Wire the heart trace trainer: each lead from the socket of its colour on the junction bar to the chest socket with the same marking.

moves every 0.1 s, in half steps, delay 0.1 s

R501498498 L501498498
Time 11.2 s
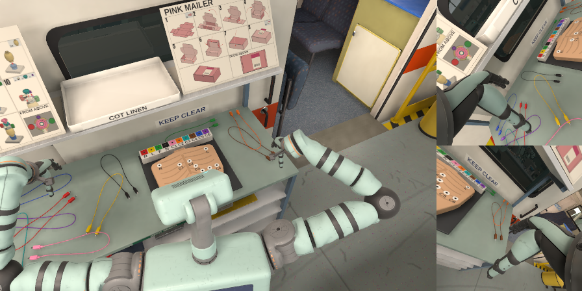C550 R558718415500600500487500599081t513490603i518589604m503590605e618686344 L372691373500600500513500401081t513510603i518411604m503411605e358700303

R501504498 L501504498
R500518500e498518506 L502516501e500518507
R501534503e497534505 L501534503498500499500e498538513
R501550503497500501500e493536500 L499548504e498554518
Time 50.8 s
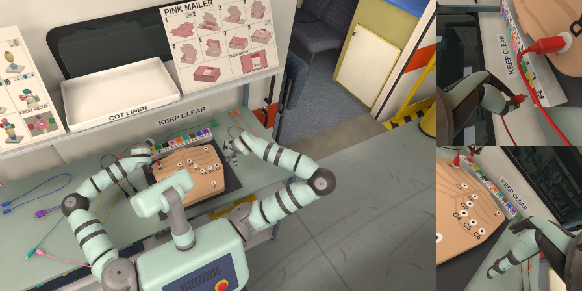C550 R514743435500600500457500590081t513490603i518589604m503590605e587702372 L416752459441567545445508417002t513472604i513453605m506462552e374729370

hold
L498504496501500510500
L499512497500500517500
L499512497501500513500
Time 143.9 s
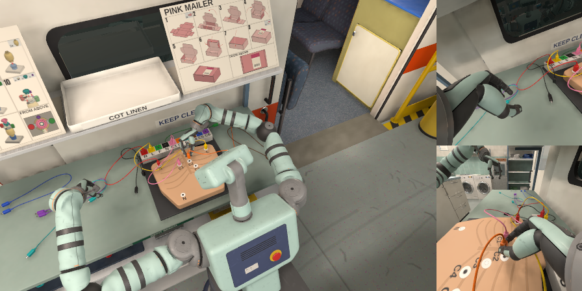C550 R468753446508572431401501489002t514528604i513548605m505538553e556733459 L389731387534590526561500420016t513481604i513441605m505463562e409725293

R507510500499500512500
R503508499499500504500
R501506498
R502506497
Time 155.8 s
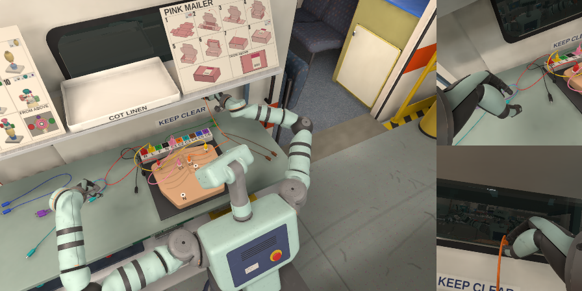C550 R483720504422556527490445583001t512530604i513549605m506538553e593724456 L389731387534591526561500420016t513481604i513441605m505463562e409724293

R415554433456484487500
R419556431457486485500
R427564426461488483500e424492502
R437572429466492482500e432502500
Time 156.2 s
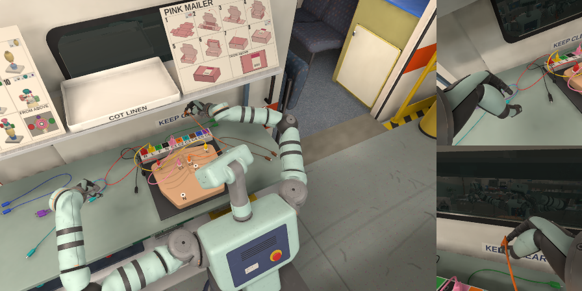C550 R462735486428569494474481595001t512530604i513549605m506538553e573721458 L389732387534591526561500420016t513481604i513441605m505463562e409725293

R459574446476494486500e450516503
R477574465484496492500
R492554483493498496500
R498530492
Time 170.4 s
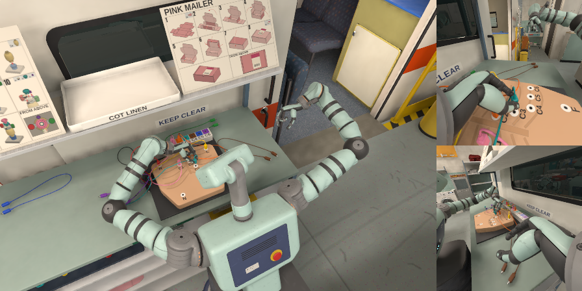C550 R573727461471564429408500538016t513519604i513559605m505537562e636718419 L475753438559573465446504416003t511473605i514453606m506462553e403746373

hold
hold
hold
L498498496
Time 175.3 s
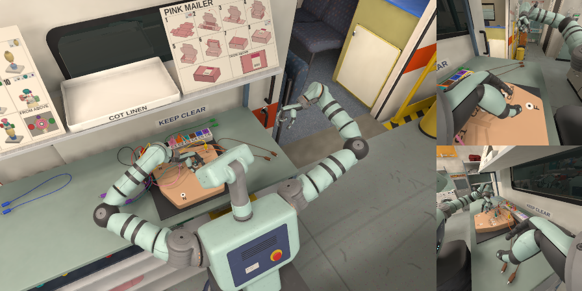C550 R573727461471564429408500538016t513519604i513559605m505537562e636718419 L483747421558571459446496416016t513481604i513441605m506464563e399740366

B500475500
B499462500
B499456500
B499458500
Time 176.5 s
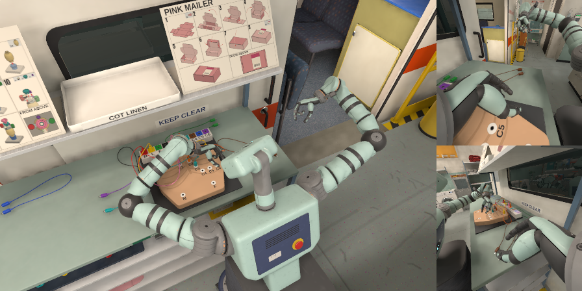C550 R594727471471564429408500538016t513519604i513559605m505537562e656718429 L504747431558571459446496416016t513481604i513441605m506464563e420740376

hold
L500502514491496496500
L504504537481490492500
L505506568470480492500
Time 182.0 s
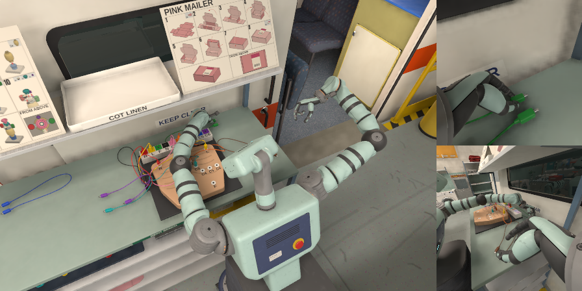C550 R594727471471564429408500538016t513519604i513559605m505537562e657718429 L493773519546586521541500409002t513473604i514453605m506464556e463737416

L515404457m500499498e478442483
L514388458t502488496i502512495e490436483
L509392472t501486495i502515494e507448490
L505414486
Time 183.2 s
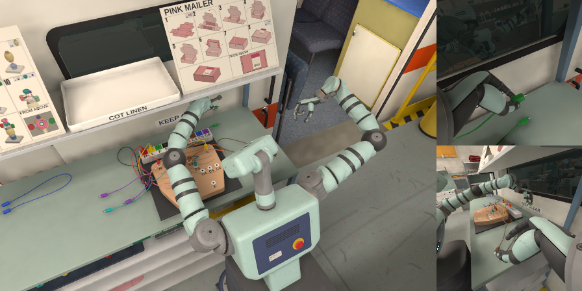C550 R594727471471564429408500538016t513519604i513559605m505537562e656718429 L496742511546586521541500409003t513473604i513453606m506463553e460719411

B500494500
B500483500
B500469500
B500457500
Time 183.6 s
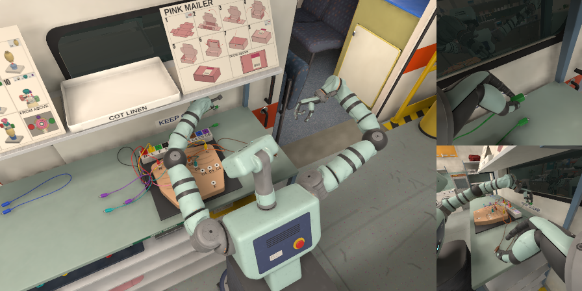C550 R597726472471565429408500538016t513519604i513559605m505537562e663718432 L499742513546586521541500409003t513473604i513453606m506463553e466719414

B500448500
B500442500
B500440500
B500442500
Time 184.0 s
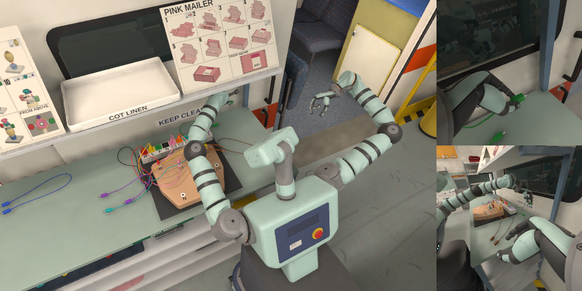C550 R619727483471564429408500538016t513519604i513559605m505537562e685718442 L522742523546586521541500409003t513473604i513453606m506463553e488719424

B500447500
B500457500
B500468500
B500481500
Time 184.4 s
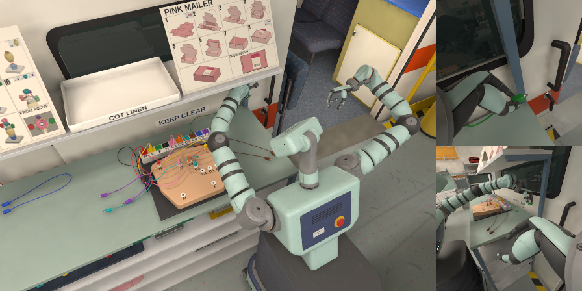C550 R638727492471564429408500538016t513519604i513559605m505537562e700718450 L540742532546587521541500409003t513473604i513453606m506463553e503719431

hold
hold
hold
hold
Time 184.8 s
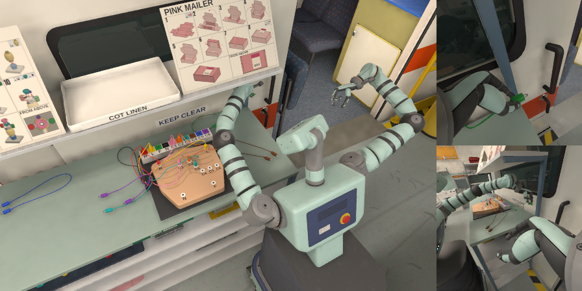C550 R641726494471564429407500538016t513519604i513559605m505537562e704718452 L543742534546586521541500409003t513473604i513453606m506463553e507719433

hold
hold
hold
hold
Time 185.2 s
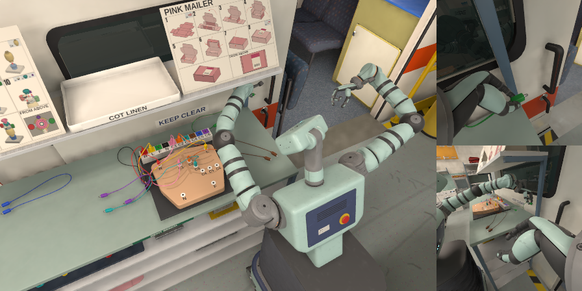C550 R642727494471564429408500538016t513519604i513559605m505537562e704718452 L544742534546586521541500409003t513473604i513453606m506463553e508719434

L486492493502498511500t501489497i502512495
L470486492508496524500t501488497i502513495
L445480485510492538500
L420480475509488547500t501487496
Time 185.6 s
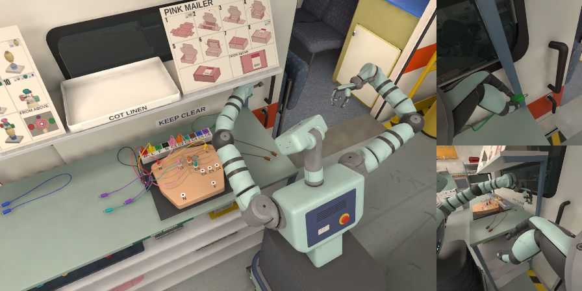C550 R641727494471564429407500538016t513519604i513559605m505537562e704718452 L540741533538590524542506409003t513474604i513453605m506463553e506717432

L398484465505484549500
L389488457502480547500t502484495i503515494
L385492452498476542500t502482494i504518492e469474464
L385492449494476537500t502479492i504520490
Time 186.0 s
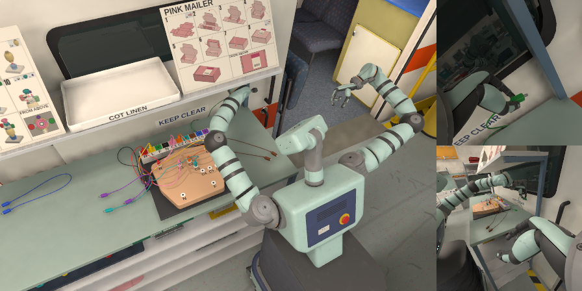C550 R641727494471564429408500538016t513519604i513559605m505537562e704718452 L515738526497595530547528416003t513473604i514453606m506463553e496709423

L387494446490474532500t503477491i504523488
L388494444488472528500t503475489i505525486
L388496441485472526500t503473488i505526486
L390498438483472525500
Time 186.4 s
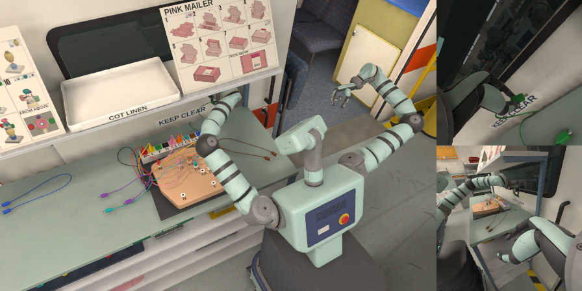C550 R641727494471564429408500538016t513519604i513559605m505537562e704718452 L493738516473594522554534423002t513473604i514454605m506463553e491707417

L391498436480470523500e486494481
L392500435478468522500
L393500433475466519500
L393506430472464517500
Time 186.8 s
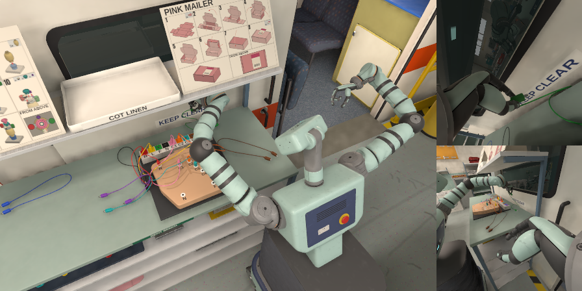C550 R641727494471564429408500538016t513519604i513559605m505537562e704718452 L466738500452588498566534433002t513472604i514453605m506463553e486706410

L397506428468462515500
L401504426464460514500
L412504426461460512500
L423506431460460509500
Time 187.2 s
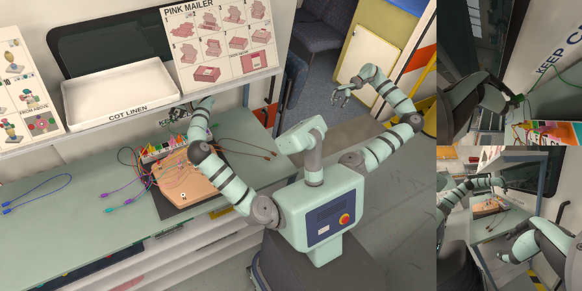C550 R641727494471564429408500538016t513519604i513559605m505537562e704718452 L443739483449577463580527446002t513472604i514453605m506463553e485709412

L439512440459460506500
L455522445459462504500
L470544458464468503500
L484560470474478502500
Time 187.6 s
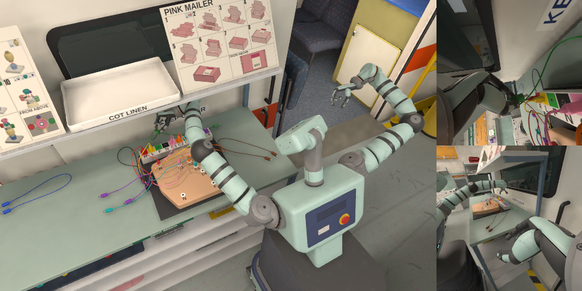C550 R641727494471564429408500538016t513519604i513559605m505537562e704718452 L432741471460562432591518462002t513472604i514453605m506463553e487716418

L493552481486488500500
L498532489t504481492i504520490
Lt503489496i502513495m500499499
L502502494500500500500i502512495
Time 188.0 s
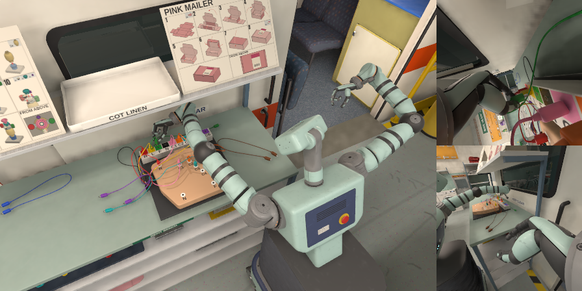C550 R641727494471564429408500538016t513519604i513559605m505537562e704718452 L429752467467552421594514470002t513472604i513453605m506463553e489725423

hold
hold
hold
hold
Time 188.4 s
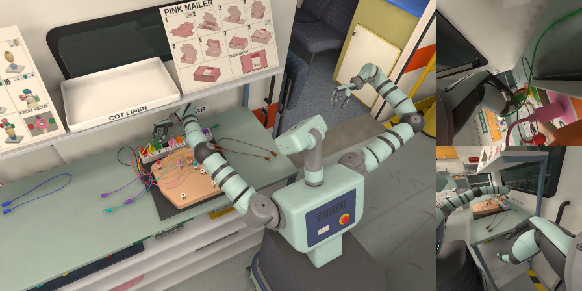C550 R641727494471564429408500538016t513519604i513559605m505537562e704718452 L430752467467552421594514470003t514473604i514453605m506462552e489725424

hold
hold
L504498493
hold
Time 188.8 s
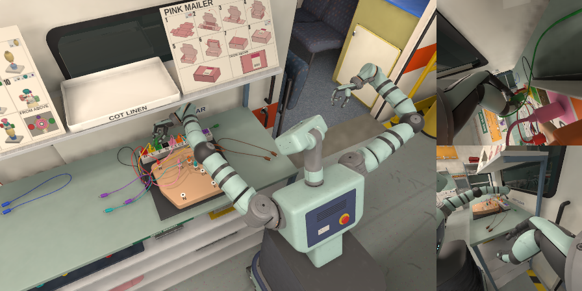C550 R641727494471564429408500538016t513519604i513559605m505537562e704718452 L430752467467552421594514470003t515473604i514453605m506462552e489725423

Lt500488497m500501501
hold
hold
L502498494497500491500
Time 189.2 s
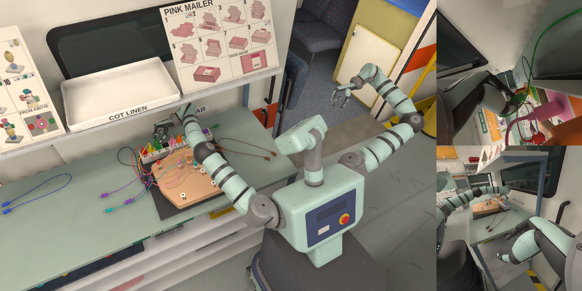C550 R641727494471564429408500538016t513519604i513559605m505537562e704718452 L430752467467552421594514470003t514473604i514453605m506462553e489725423

L499500494491500482500
L498502496488500478500
L501502496490500479500t500486495i502514494
L502504494t501483494i503516493
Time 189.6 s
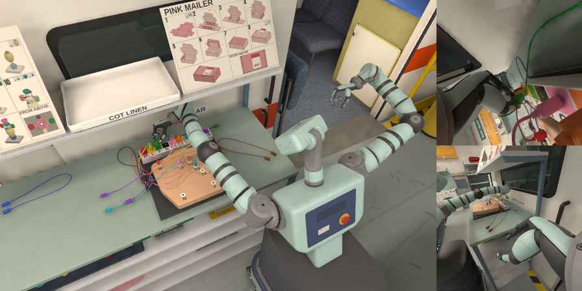C550 R641727494471564429408500538016t513519604i513559605m505537562e704718452 L430753468475551417595497470003t514473604i513453605m506463553e494730429

L503506492t501480492i503519491
L504506491500500500500t501483494i503517493
L504506491t501488496i502512495m500499499
L503506492i500513495
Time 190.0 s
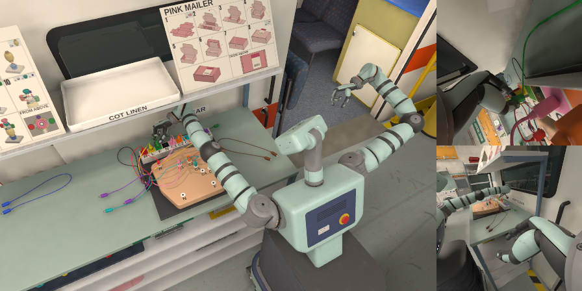C550 R641727494471564429408500538016t513519604i513559605m505537562e704718452 L430754468476550417595496470002t512472604i517453606m506463553e494731429

L503508492
L503508492t503488497
L501508491
Lt504487496i501515494
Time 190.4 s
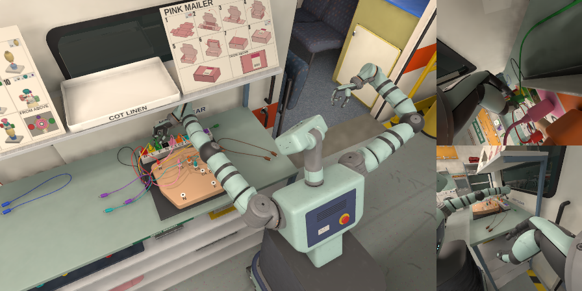C550 R641727494471564429408500538016t513519604i513559605m505537562e704718452 L430756468476550417595496470003t511473604i515453606m506462552e494732429

Lt506484494i502517492m500501501
Lt507481493i504519491
Lt507478491i504521489
Lt508476490i504523488
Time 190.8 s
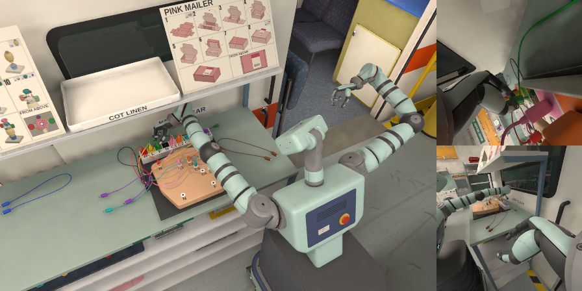C550 R641727494471564429408500538016t513519604i513559605m505537562e704718452 L430757467476550417595496470002t510473604i513453605m506462553e494732429

L502498494t508473488i505525487
L502490494i505525486
L501484491
L501484491t507478491i504521490
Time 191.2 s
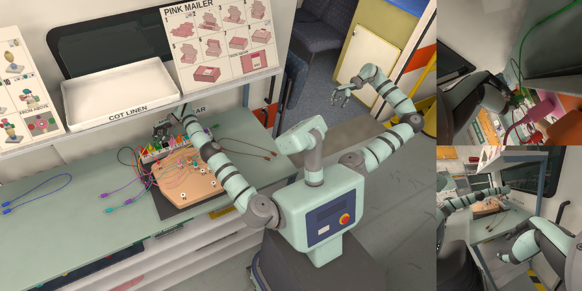C550 R641727494471564429408500538016t513519604i513559605m505537562e704718452 L430756468476550417595496470002t513472604i514453605m506463553e494732430

L504488491t503486495i502514494m500499499
L504494491t501488496i502511495
Lt499488496
Li502512495
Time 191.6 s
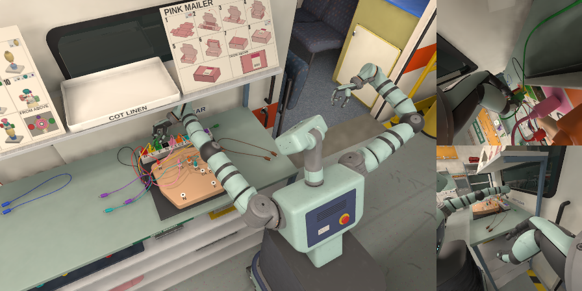C550 R641727494471564429408500538016t513519604i513559605m505537562e704718452 L430754467476550417595496470003t517472604i513453605m506462552e494731429

L503498492t498489496
hold
hold
hold
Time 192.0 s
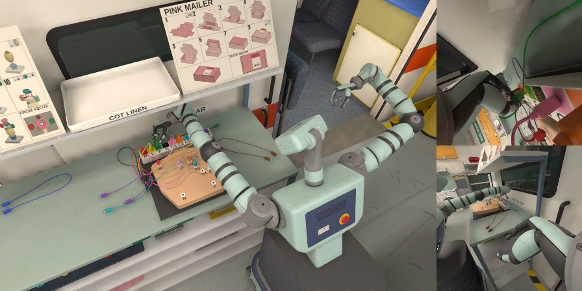C550 R641727494471564429408500538016t513519604i513559605m505537562e704718452 L430754468476550417595496470003t516473604i513453605m506462552e495731430

hold
hold
hold
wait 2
Lt498488496i502513495m500501501
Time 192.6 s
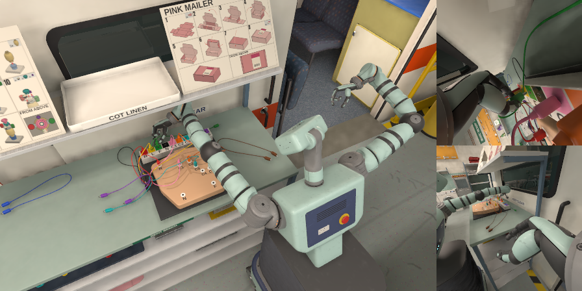C550 R641727494471564429408500538016t513519604i513559605m505537562e704718452 L430754468476550417595496470003t515473604i513453605m506462552e495731430

hold
hold
L503500492493500500500e535534526
L504504491487500501500e540542530
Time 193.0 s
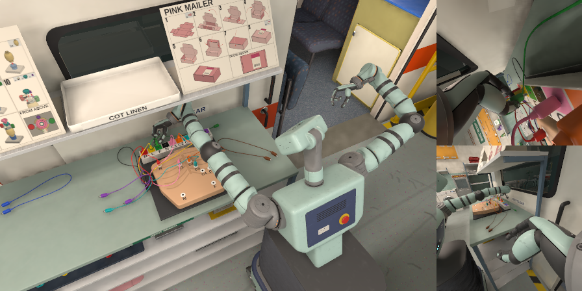C550 R641727494471564429407500538016t513519604i513559605m505537562e704718452 L429754467476550417595496470003t514473604i513452605m506463553e495731430

L507504493492502502500t501487496i503515494e523530516
L505502489496502502500t500489497i502513495e517518511
L505500486497500501500e514514507
Le502508504
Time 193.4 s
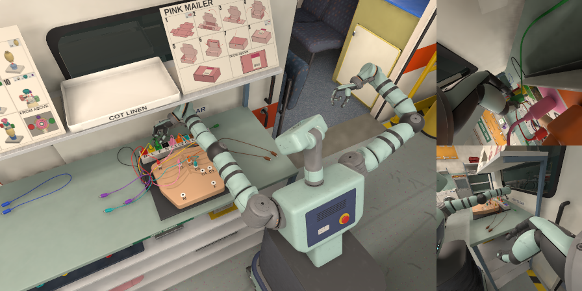C550 R641726493471564429407500538016t513519604i513559605m505537562e704717451 L430755467475544414595495470003t513473604i513453605m506463553e502738435

Lt501487496
hold
hold
hold
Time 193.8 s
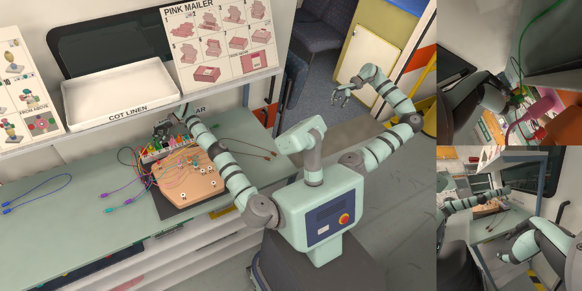C550 R641727494471564429407500538016t513519604i513559605m505537562e704718452 L430755467475544414595494470003t513473604i513453605m506463553e502739435

L504488491e492492494
L502480489e483482489
L502482489e480480487
L502486489e483484486
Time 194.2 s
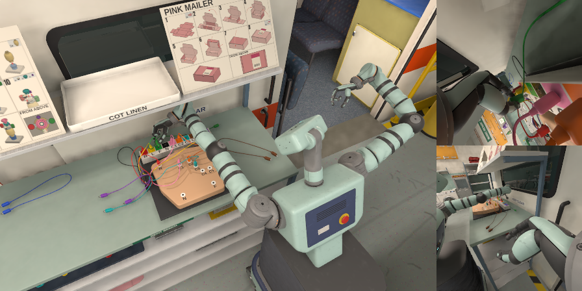C550 R641727494471564429408500538016t513519604i513559605m505537562e704718452 L430752467475544414595494470003t513473604i513453605m506463553e501736434

hold
hold
hold
hold
hold
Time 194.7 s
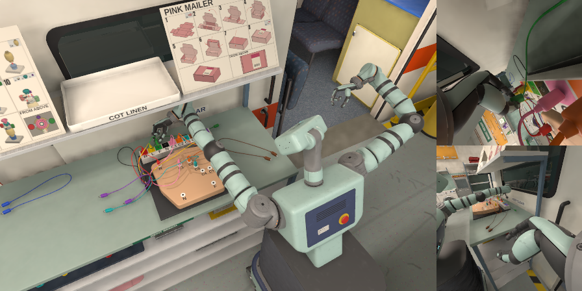C550 R641727494471564429408500538016t513519604i513559605m505537562e704718452 L430751467475544414595494470003t513473604i513453605m506463553e498734432

hold
L504500491503500509500
L506502492506500516500e457478467
L504502491508500517500t501486495i502513495e472492477
L504502493508500517500t501487496i502512496e486502488
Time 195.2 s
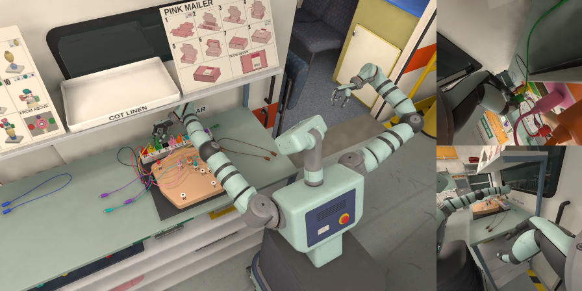C550 R641727494471564429408500538016t513519604i513559605m505537562e704718452 L430752467472544415595503470003t513473604i513453605m506463553e491729427

L505504496505500511500
L503506495i502513495
L502506494
L500506493
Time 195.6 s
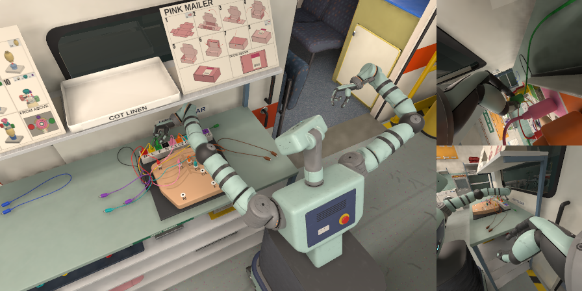C550 R641727494471564429408500538016t513519604i513559605m505537562e704718452 L430753467469545416595510470003t513473604i513453605m506463553e490730426

L502506494
L502506494
L502508494
L502508494
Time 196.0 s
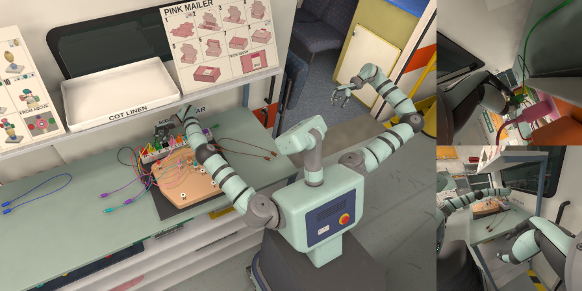C550 R641727494471564429408500538016t513519604i513559605m505537562e704718452 L430755467469545416595510470003t513473604i513453605m506463553e490731426

hold
hold
L503500495t501484495i503516494
L502500497t502482494i504518492
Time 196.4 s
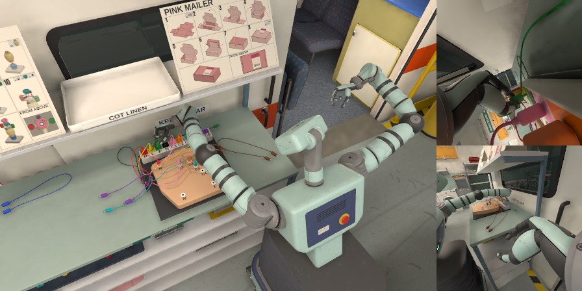C550 R641727494471564429408500538016t513519604i513559605m505537562e704718452 L430756467469545416595510470003t513473604i513453605m506463553e490731426

Lt502480492i504521490
Lt503476490i505525487
L502502494t503472487i506528484
L504504493t504469484i507531480
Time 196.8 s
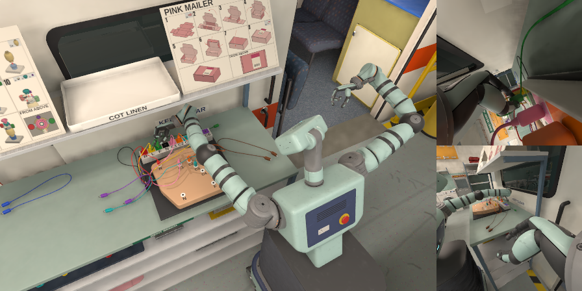C550 R641727494471564429408500538016t513519604i513559605m505537562e704718452 L430757468469545416595510470002t513472604i513453605m506463553e490732426

L504506493t505466481i508534477
L504508493t506464478i509537473
L504510493
L503510492t505465479
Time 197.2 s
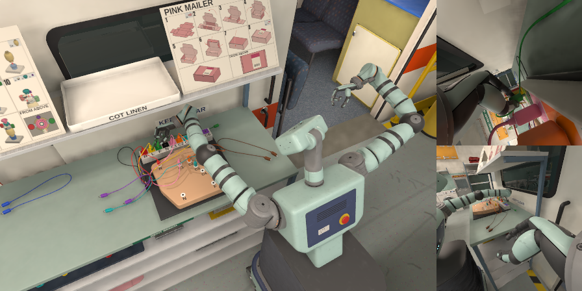C550 R641727494471564429407500538016t513519604i513559605m505537562e704718452 L431757467469545416595510470001t513471604i513452605m506463553e490732426

L503512492
L503514495
L503512495t506468481
hold
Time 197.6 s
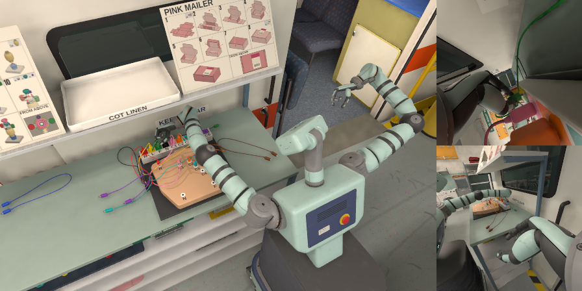C550 R642727494471564429408500538016t513519604i513559605m505537562e704718452 L432758467468545416595511470000t511469603i513450606m506462553e489732426

hold
L498510496t508466478i511544465
L495510497t509463475i512545461
L498510496t509463474
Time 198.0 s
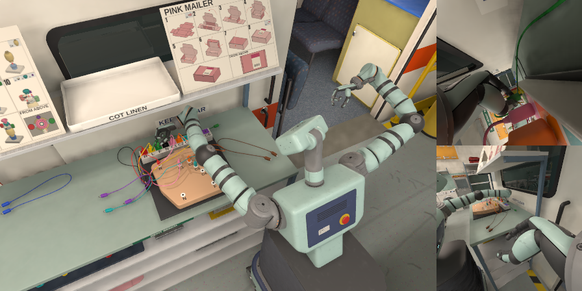C550 R642727494471564429408500538016t513519604i513559605m505537562e704718452 L431758467468545416595511470000t511468602i513450606m506462553e490732426

L502512494i512546460
L503512492t511466476i513547460
L502512494t512468479i514549459
L502512494
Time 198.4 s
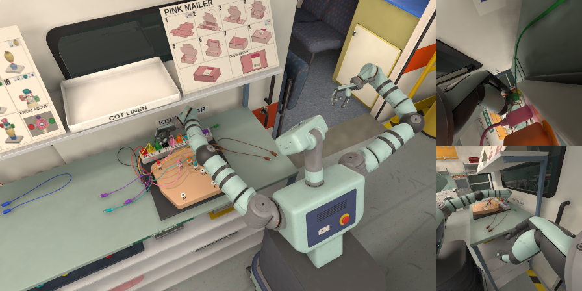C550 R641727494471564429408500538016t513519604i513559605m505537562e704718452 L431759467468545416595511470000t508463600i512446606m506462553e489733426

hold
hold
hold
L504510493t512476485i512547468
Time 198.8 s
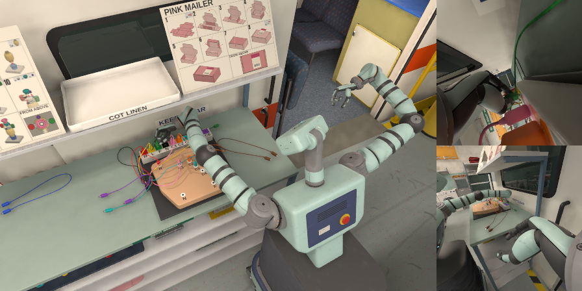C550 R642727494471564429408500538016t513519604i513559605m505537562e704718452 L432760467468545416595511470000t508462600i512444606m506462553e489733426

L510512492t512479488i511545472
Lt509478486i510544474
L506512494t506478487i509543476
L508512496t506479488i509542478
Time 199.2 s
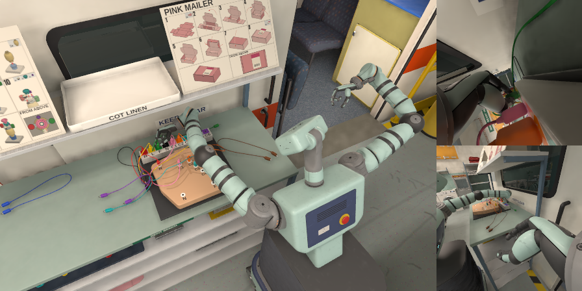C550 R641727493471564429407500538016t513519604i513559605m505537562e704718452 L432760467469545416595511470000t510462600i512444606m506462553e488732425

L506514494t507481489i509542478
L506512494t507483490i509542478
L508510496t507484491i509542479
L507510497
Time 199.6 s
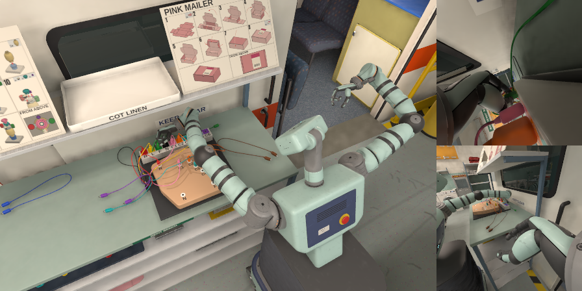C550 R641727494471564429407500538016t513519604i513559605m505537562e704718452 L433761466469545416595511471000t508460599i512442607m506463553e488732425

L506510499
L504510498i509541480
hold
L503510495
